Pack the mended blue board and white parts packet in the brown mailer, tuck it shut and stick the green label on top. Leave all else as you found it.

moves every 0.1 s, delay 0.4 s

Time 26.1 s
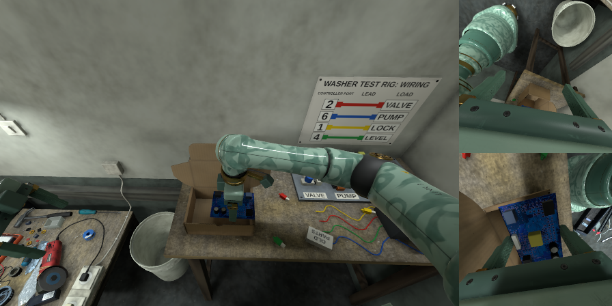C543 R510628330501600500495500400089e580575313 L406606302541591509478500598110e373568226 E487542

hold
R498514509
R496529517e488519492
R496536513
R498538505
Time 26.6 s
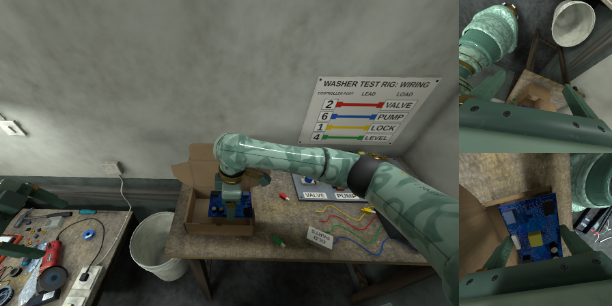C543 R509628330500600500496500400089e579576313 L406606302541591509478500598110e373568226 E487542

R500536501
R501531500
R501524500
R500516500501501500510
R500508499501500500507
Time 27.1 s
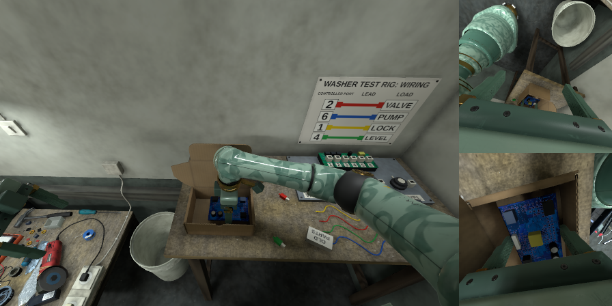C543 R508645335500600499496499400089e574584309 L406607302541591509478500598110e373568226 E487542

hold
hold
hold
hold
R500483500
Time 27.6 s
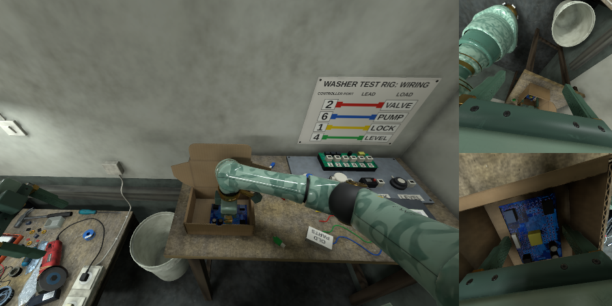C543 R508655335500600500496500400096e572589306 L406607302541591509478500598110e373568226 E487542

R500466499
R501455498
R503451495
R515459489499501499500
R531473484499503498460
R544487484499503498460
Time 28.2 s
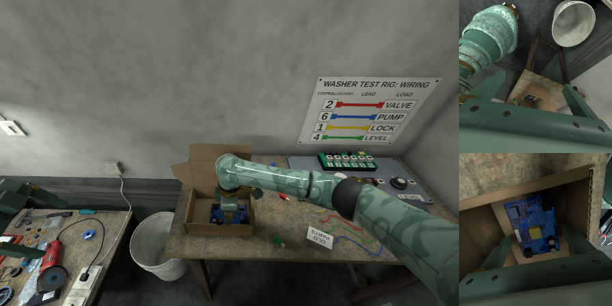C543 R508648335500600500496500400096e574586308 L406607302541591509478500598110e373568226 E487542

R551496486499503498460
R554500487499504498476
R554501488499504498500
R555500488499504498500e545492475
R555500488499504498500
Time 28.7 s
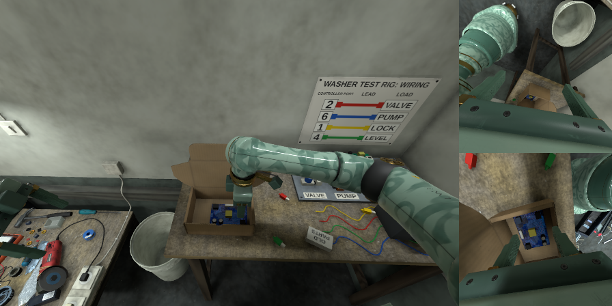C543 R519630329501600501493501400056e588576310 L406607302541591509478500598110e373568226 E487542

R555501489499504498500
R555501490499504498500
R555502495499504497500
R555503501499504497500
R553504507499504498500
